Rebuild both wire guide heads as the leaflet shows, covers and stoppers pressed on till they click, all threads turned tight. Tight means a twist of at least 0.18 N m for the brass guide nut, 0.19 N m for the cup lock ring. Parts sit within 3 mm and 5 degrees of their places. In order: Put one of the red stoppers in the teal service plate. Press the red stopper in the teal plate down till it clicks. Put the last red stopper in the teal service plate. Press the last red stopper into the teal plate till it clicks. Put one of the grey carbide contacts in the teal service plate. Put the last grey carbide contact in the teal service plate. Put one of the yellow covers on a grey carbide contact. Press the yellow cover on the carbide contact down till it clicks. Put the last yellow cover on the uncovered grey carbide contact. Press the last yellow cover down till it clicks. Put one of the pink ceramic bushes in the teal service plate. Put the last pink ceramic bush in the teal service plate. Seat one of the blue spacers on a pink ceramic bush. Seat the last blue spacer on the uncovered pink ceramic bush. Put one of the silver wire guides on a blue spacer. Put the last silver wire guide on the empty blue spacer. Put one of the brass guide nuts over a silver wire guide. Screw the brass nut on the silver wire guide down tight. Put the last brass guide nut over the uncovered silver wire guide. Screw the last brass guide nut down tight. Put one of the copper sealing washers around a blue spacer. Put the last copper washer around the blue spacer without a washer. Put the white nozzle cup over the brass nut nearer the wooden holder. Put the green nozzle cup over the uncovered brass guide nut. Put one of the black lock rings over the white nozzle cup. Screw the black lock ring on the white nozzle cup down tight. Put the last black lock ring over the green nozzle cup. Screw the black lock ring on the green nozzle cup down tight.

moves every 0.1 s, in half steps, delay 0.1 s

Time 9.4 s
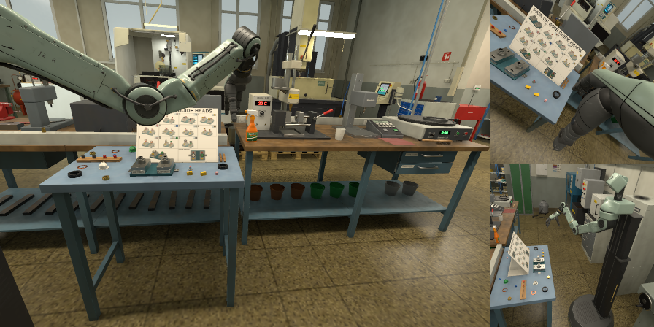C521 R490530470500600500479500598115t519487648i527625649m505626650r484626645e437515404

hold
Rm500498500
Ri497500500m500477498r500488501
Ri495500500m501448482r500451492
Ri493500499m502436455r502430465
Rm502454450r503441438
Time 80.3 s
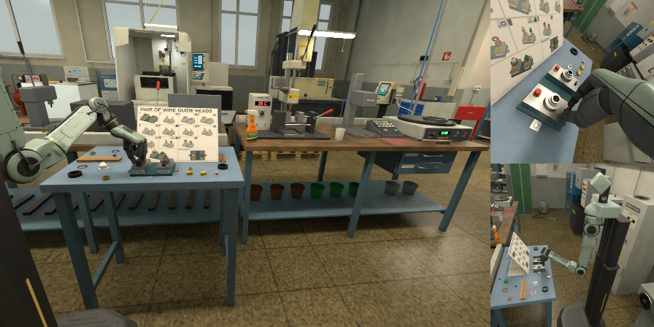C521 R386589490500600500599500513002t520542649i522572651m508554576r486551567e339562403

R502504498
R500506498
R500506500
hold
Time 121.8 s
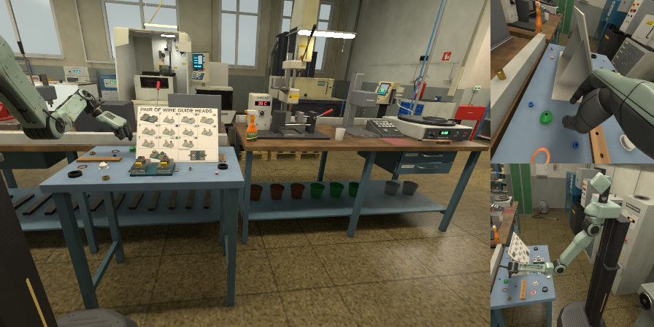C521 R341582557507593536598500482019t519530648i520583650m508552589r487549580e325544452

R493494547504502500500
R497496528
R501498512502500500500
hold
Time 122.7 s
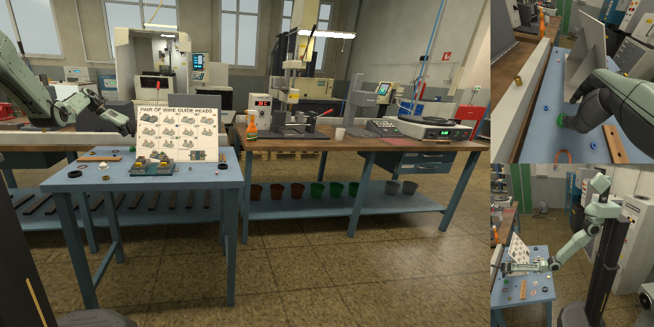C521 R340581566508592538598500480019t519530648i520583650m508552589r487549580e323536463

R500500460498486500500
R500500444498480500500
R503500431498474500500
R504500425498472500500
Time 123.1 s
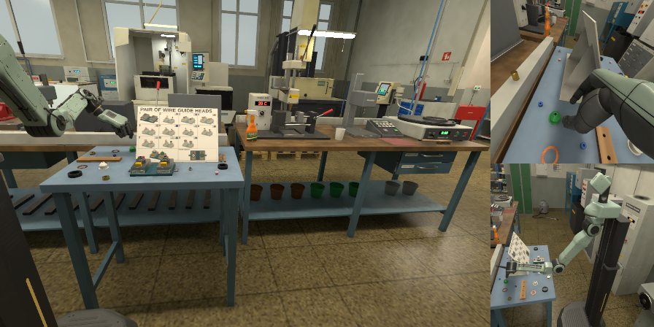C521 R340581558504592538600500491019t519530648i520583650m508552589r487549580e325544452

R504500419498470500500
R503500413498468500500
R503502411496466500500
R503502409496466498500
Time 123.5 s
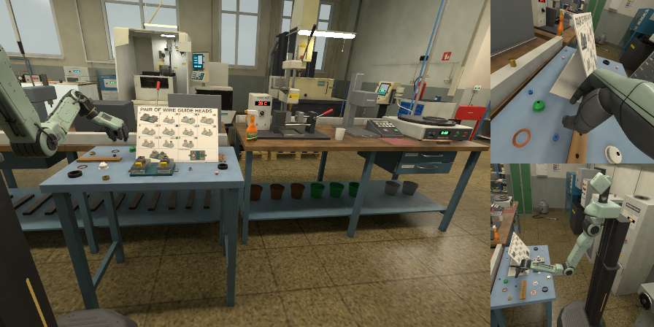C521 R340581543496593537599500511019t519530648i520583650m508552589r487549580e330556431

R503500411498466498500
R503500413496466498500
R504502421496470500500
R501502434498474500500
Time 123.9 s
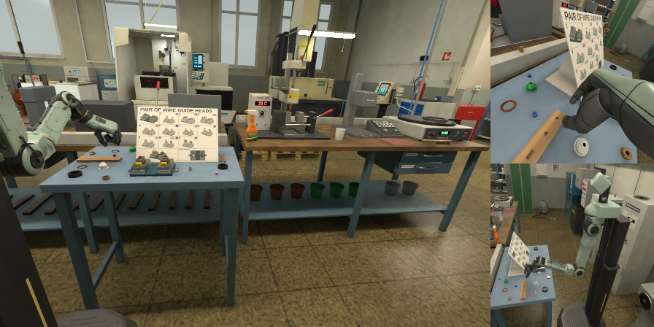C521 R340581520487594532592499540019t519530648i520583650m508552589r487549580e335562408

R501500452498482500500
R501500470498490500500
R501502486500494500500
R500502496
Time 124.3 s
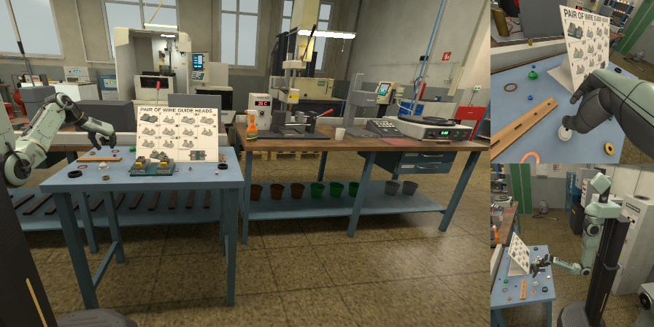C521 R340581509482594528585500553019t519530648i520583650m508552589r487549580e338562395

hold
hold
hold
R508498495496502498500
R517496490494504497500
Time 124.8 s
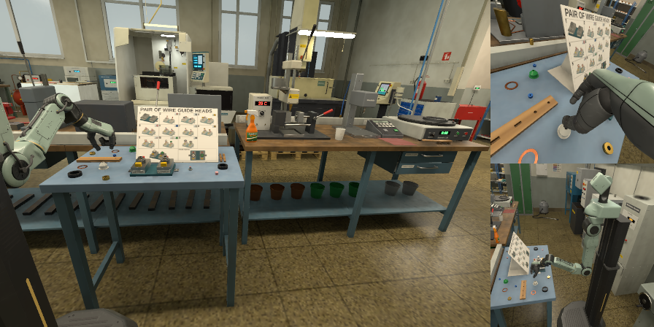C521 R340581508482594528584500554019t519530648i520583650m508552589r487549580e338562394

R532492483489508493500
R545488473485512492500
R559484466481516490500
R566484461477518488500
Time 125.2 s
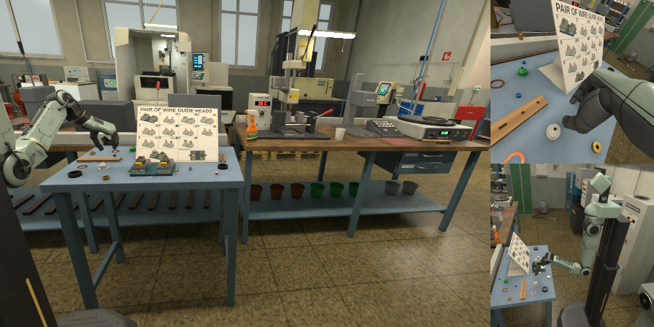C521 R347580504488597522587500549019t519530648i520583650m508552589r487549580e338562396

R561484464477516488500
R553486470479514490500
R538492480485510493500
R521496488489506495500
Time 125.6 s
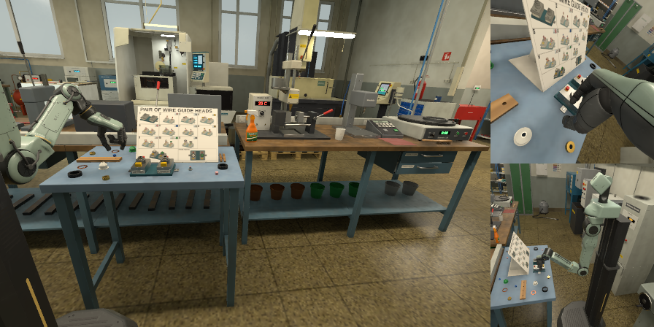C521 R361576496497600507593500538019t519530648i520583650m508552589r487549580e338562401

R509498493
hold
hold
hold
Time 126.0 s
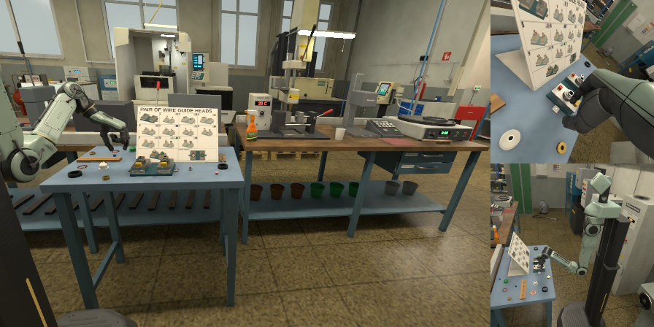C521 R364576494499600503594500535019t519530648i520583650m508552589r487549580e338562403

hold
R510502501t500503501i500495500
R524502501t500501500i500496499
R546504501t501506499i501493498m500500498r500500498
R569506503500502500500t500502500i500498500m500500501r500499500
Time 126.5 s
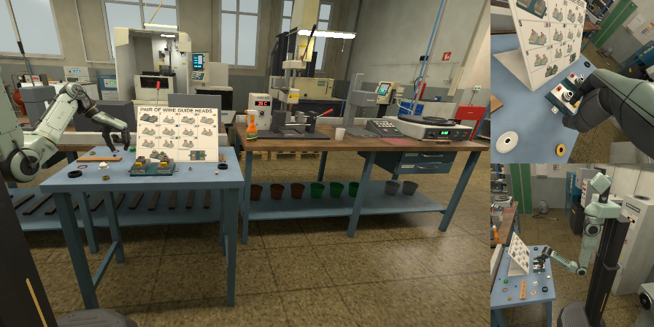C521 R365576494499600503594500535016t519531649i520581650m508552589r487549580e338562403

R587508505t500503500i500498500m500500499r500500499
R599508506t500505499i501495499m500500497r500500498
R603510505500502498500t500501500i500499500m500500501r500500501
R605510505t500499501i500502501m500500502
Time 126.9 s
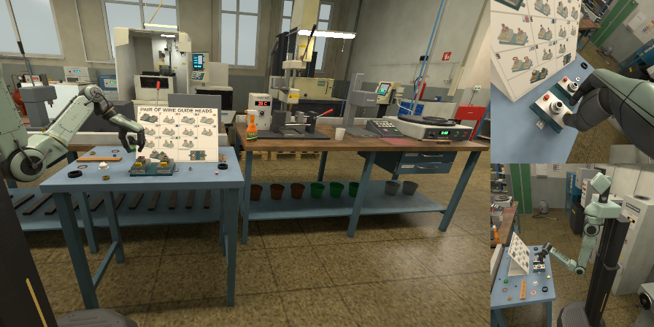C521 R385578495498600502594501535009t520536648i521576649m508552588r487548578e340562406

R605508505i499504501r500500502
R605508505500502496500t500498500
R607510505
R607512505500502498500
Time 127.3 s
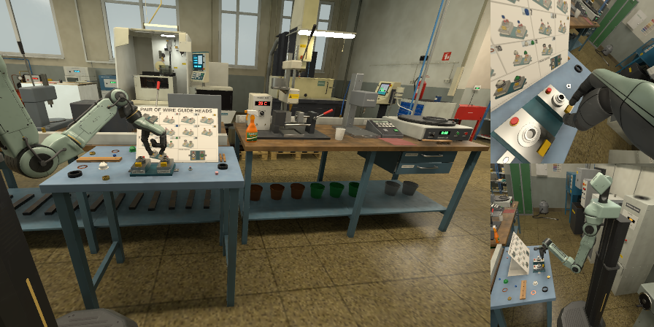C521 R408580496498600501594501533011t520535649i521578650m508552590r487548580e346561413

R605516505
R603518505500502496500
R603520505
R603520505500502498500
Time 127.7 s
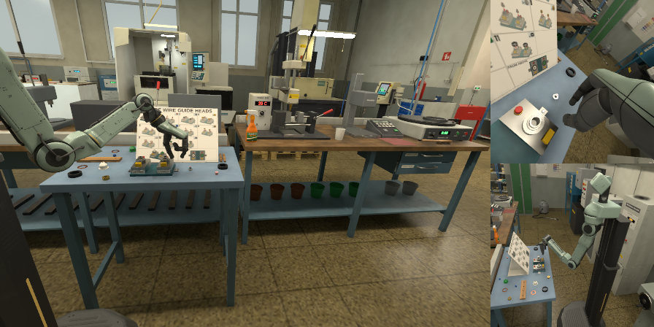C521 R431584497499600501595501532012t520534649i520578650m508552590r487548580e356558420

R603520505
R601520508500502496500
R599522508
R595522506502502498500
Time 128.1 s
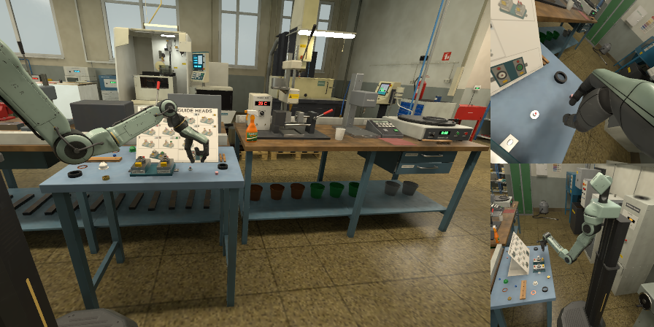C521 R454588498499600500595501531012t520534649i520578650m508552590r487548580e368553426

R579526504502502498500
R559528504
R532528503
R512522501
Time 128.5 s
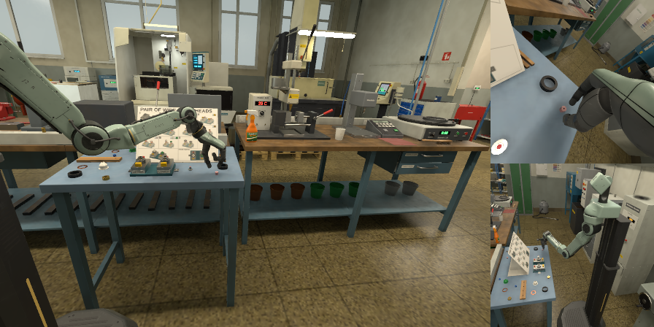C521 R472594499499600500595501530012t520534649i520578650m508552590r487548580e379547431

R500514502
hold
hold
hold
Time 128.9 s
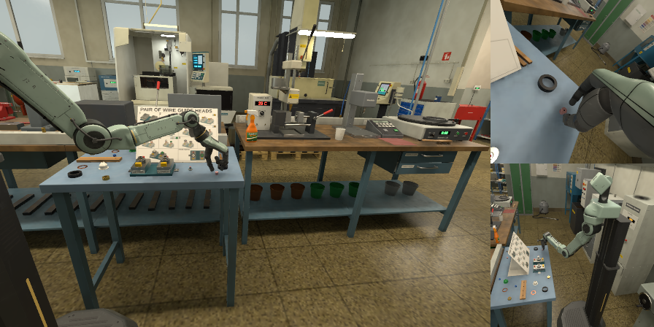C521 R473597499500600500595500530012t520534649i520578650m508552590r487548580e380546431

hold
R498510502
R498518504t500502500i500499500
R497522506
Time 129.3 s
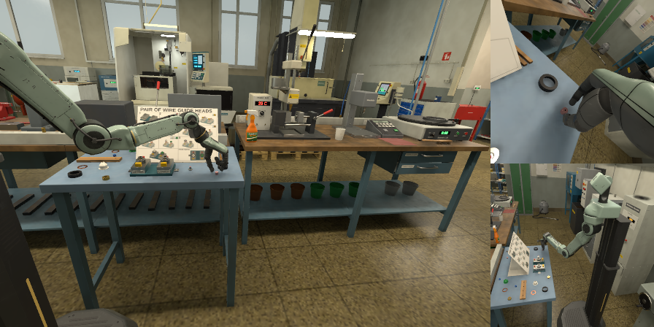C521 R473598500500600500595500530012t520534649i520578650m508552590r487548580e380546431

R497518506t501506499i501495499m500500497r500500497
R498512504t500502500i500498500m499500500r500501500
Rt500502500i500498500m499500500r500501500
Rt499498501i499501501m500500502r500500502
